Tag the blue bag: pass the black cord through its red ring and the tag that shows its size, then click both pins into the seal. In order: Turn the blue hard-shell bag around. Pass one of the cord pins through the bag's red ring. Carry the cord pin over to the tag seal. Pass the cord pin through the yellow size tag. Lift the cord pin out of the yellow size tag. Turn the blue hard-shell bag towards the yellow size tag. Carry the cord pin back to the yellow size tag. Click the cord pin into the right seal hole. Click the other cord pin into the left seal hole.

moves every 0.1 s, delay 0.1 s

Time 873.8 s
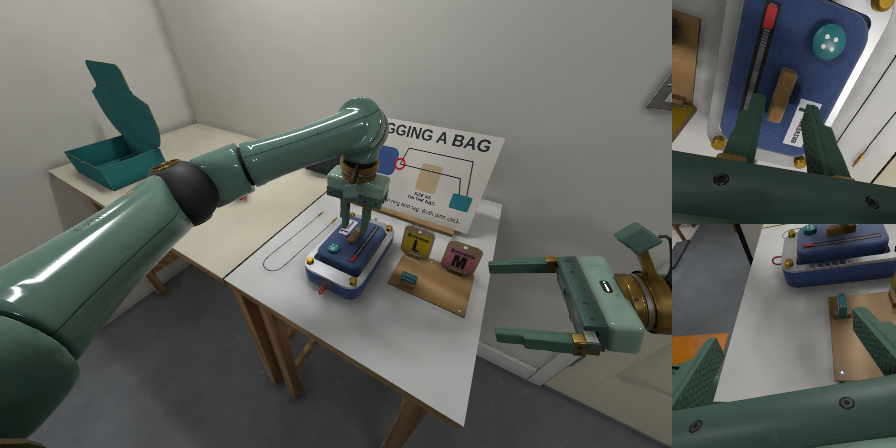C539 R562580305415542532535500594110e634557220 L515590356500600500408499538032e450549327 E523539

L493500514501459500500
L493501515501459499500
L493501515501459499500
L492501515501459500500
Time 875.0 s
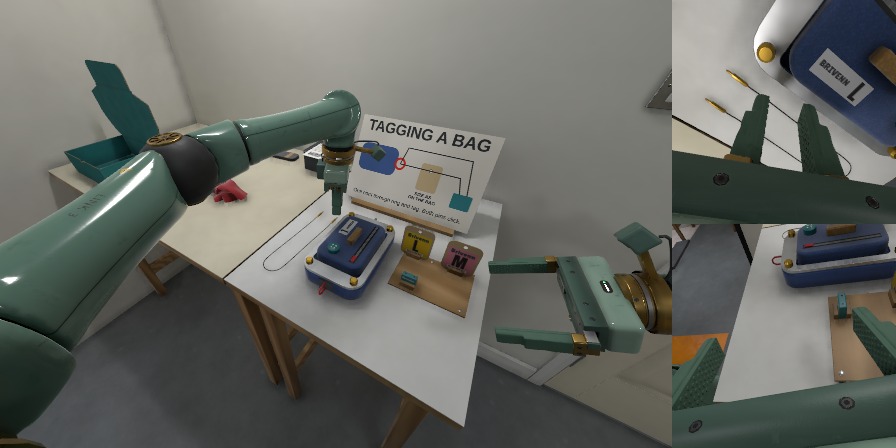C539 R562580305415542532535500593110e634557220 L506592376499600500496500400026e452540327 E523539

L494506513501458499500e508499500
L493515513501459500500e510505499
L493523514501460500497e512510499
L494525512501465500500e512512499
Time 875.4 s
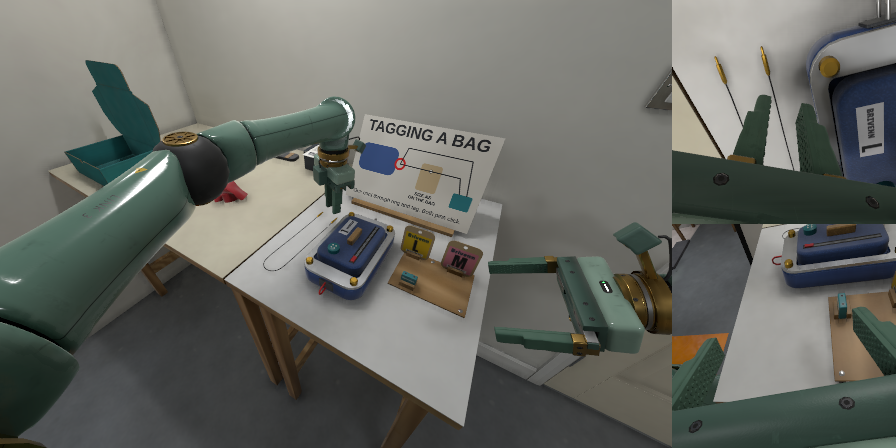C539 R562580305415542532535500593110e634557220 L504598382499600500557500418020e456540327 E523539

L496524508501472500500e510512499
L498522504501484499500e506512499
L498519501e503510500
L499511499500500500500e502506499
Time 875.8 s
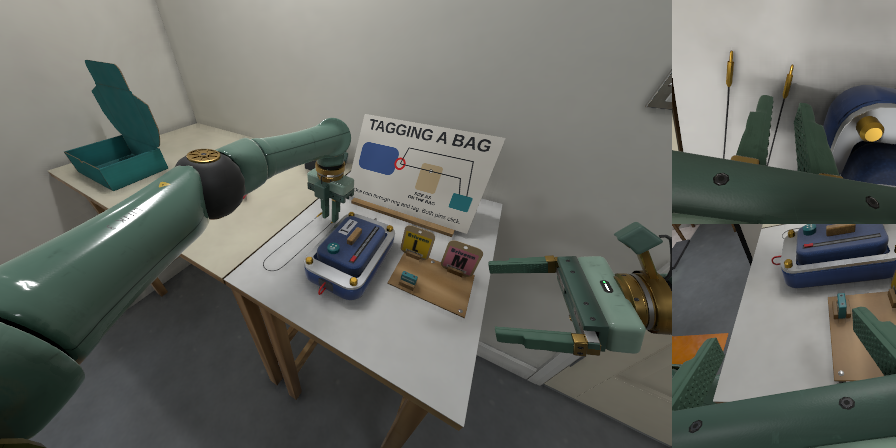C539 R562580305415542532535500593110e634557220 L502608385500600500582500442020e461546326 E523539

L500503500e501502500
hold
hold
hold
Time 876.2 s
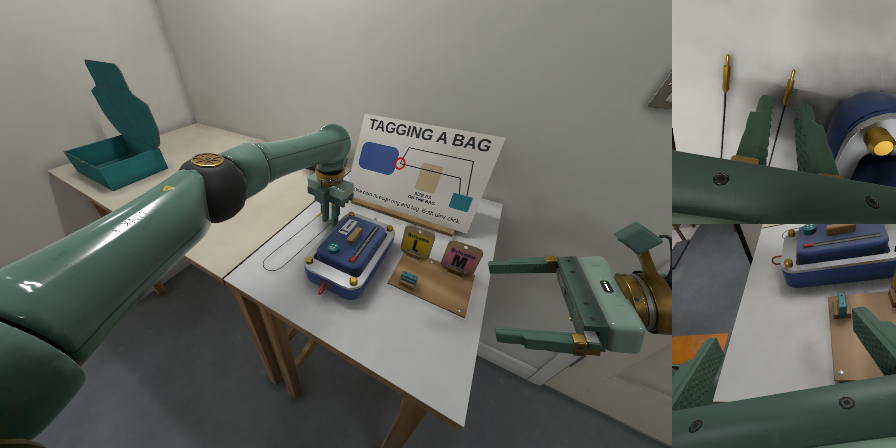C539 R562580305415542532535500593110e634557220 L502610385500600500582500442020e462547325 E523539

L500499499
L501500500
L501502500
L501503500
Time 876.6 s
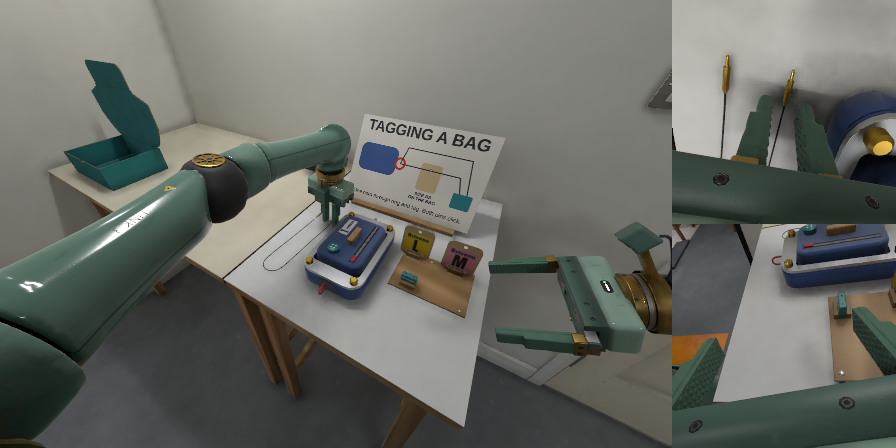C539 R562580305415542532535500593110e634557220 L502610386500600500581500442020e462547325 E523539

L501503500
L500502500
L500502500
L500503500
